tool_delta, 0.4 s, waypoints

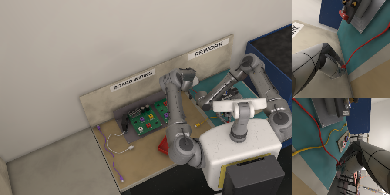R 338 1648 1179, 32 75 -58, 85 4 52, 2, tips 16 38 134, 17 63 135, 7 48 68, -11 47 60. L 138 1648 1489, -26 84 47, -83 5 -55, 3, tips 16 -36 134, 17 -63 135, 7 -49 68, -11 -46 60. Base. Camera 1690, -7 76 65, 100 10 0

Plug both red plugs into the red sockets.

R500501447500519475498t504535483i507465481m500500500r500500500 L480577463505520475497t504470487i505528486m500501500r500500500 B500500500
